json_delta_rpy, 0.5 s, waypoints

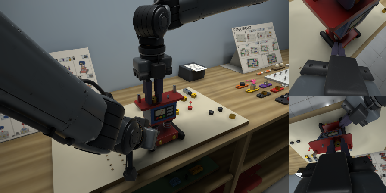R 213 55 181, 0 0 -100, -12 99 0, 21. L 179 80 66, 58 -48 -66, -64 -77 0, 3. Base. Camera -219 195 430, 85 -23 -47, -28 -96 -4

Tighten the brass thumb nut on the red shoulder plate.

{"right": {"position": {"x": -0.4, "y": 0.2, "z": 0.5}, "rotation": {"roll": 0.2, "pitch": 0.0, "yaw": -39.9}, "grip": 0.12}, "left": {"position": {"x": -1.4, "y": 1.0, "z": -3.9}, "rotation": {"roll": 0.7, "pitch": 0.3, "yaw": -0.5}, "grip": 0.07}, "base": {"forward": 0.0, "left": -0.1, "turn_left": 0.0}}
